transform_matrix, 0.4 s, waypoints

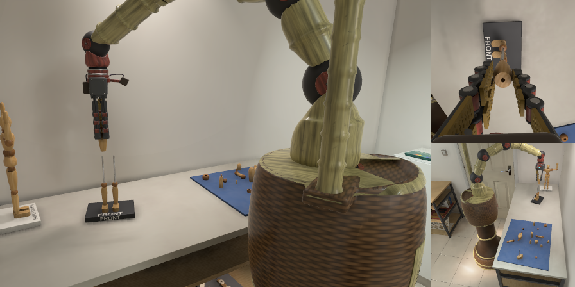R 733 94 1114, -1 -1 -100, 74 -67 0, 25. Base. Camera -144 776 1341, 52 -82 -24, -84 -54 3
matrix: 0.667 0.745 -0.009 0.733 0.745 -0.668 -0.007 0.094 -0.011 -0.002 -1.000 1.114; gripper: 0.025
base: 0.000 0.000 0.000

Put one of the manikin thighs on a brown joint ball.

matrix: 0.667 0.745 -0.002 0.734 0.745 -0.667 0.002 0.097 0.000 -0.003 -1.000 1.103; gripper: 0.000
